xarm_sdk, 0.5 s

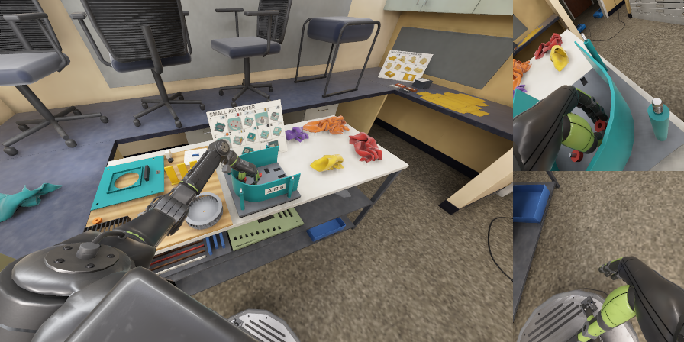R 141 -260 501, 16 70 -69, 54 -65 -53, 96, tips 15 -12 123, 21 106 124, 4 106 125, -13 107 122, -28 104 102. L 549 286 831, -10 -8 -99, -60 80 -1, 13, tips 15 -31 124, 24 -57 125, 7 -60 125, -10 -43 55, -22 -42 51. Base. Head 25 44. Camera 95 36 1427, 65 31 -70, 43 -90 0
right.set_servo_cartesian([141.3, -259.9, 500.6, -142.6, -29.2, 19.5])
right.set_gripper_position(850)
right.move_thumb(15.0, -12.1, 123.0)
right.move_index(21.1, 105.7, 124.2)
right.move_middle(4.0, 106.4, 125.3)
right.move_ring(-12.5, 106.8, 121.6)
right.move_little(-28.1, 104.4, 102.2)
left.set_servo_cartesian([548.9, 286.0, 831.2, -179.6, -7.5, -143.3])
left.set_gripper_position(114)
left.move_thumb(14.9, -30.8, 124.2)
left.move_index(23.9, -57.0, 125.1)
left.move_middle(6.8, -60.3, 125.0)
left.move_ring(-10.2, -43.0, 55.4)
left.move_little(-22.2, -41.7, 50.6)
base.move(0.0, 0.0, 0.0)
head.move(25.4, 44.2)

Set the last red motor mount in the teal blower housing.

right.set_servo_cartesian([141.4, -259.9, 500.5, -142.7, -29.3, 19.6])
right.move_thumb(14.9, -12.0, 123.1)
right.move_index(21.1, 105.6, 124.3)
right.move_middle(3.9, 106.3, 125.3)
right.move_ring(-12.6, 106.7, 121.6)
right.move_little(-28.2, 104.3, 102.2)
left.set_servo_cartesian([548.8, 286.3, 818.6, -179.5, -7.5, -143.3])
left.set_gripper_position(3)
left.move_thumb(15.1, -43.4, 120.4)
left.move_index(22.8, -51.9, 123.3)
left.move_middle(6.3, -52.9, 121.7)
left.move_ring(-10.6, -42.6, 56.0)
left.move_little(-21.8, -41.7, 50.5)
base.move(0.0, -0.2, 0.0)
